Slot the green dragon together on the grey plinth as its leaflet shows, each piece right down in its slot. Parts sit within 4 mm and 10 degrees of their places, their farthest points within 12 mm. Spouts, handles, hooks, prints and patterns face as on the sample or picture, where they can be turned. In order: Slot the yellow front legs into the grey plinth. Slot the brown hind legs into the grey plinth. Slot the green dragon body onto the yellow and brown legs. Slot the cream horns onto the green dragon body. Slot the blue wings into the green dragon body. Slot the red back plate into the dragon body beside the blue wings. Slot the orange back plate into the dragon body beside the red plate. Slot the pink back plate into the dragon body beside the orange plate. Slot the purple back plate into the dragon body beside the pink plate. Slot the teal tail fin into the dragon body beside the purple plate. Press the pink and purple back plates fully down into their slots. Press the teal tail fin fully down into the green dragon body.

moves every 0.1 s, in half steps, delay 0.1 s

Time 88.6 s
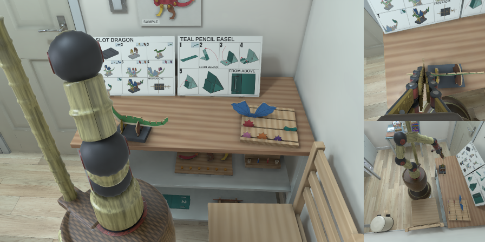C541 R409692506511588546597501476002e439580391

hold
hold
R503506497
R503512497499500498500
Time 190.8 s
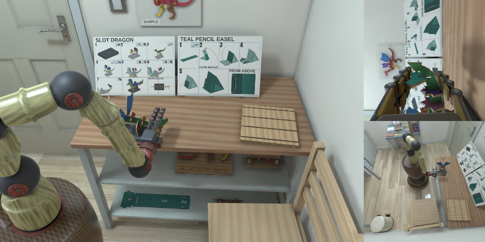C541 R466715503522495597503600504055e416621420

R499500498501500504500
R499502498502500506492
R498502499
R498502499
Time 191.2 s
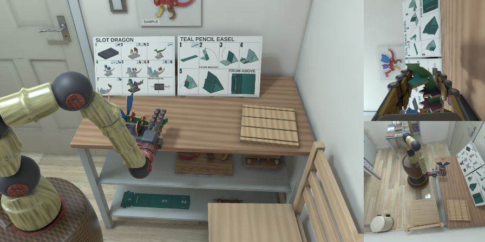C541 R466716503522495597501600505050e416622420

R498500499
R497500497
hold
hold
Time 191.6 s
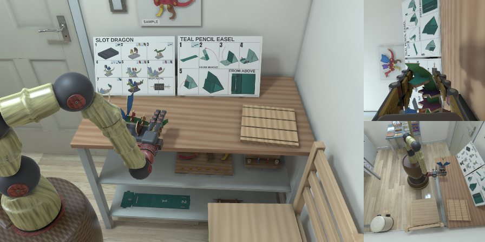C541 R466717502523495597501600505047e417623420

hold
R496498499500500500494
R496498499499500498500
R496500499
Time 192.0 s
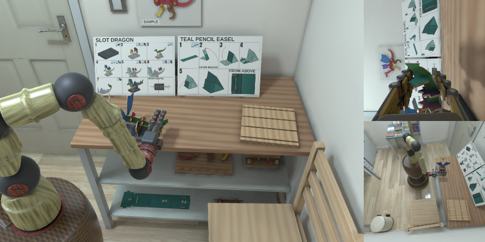C541 R466717502522495597501600505047e417623420

R498502499499500498500
hold
hold
hold
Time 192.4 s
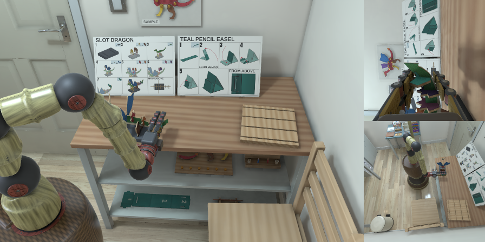C541 R466718502522495597502600504042e417623420

R498496501500500500508
hold
hold
R498496499
hold
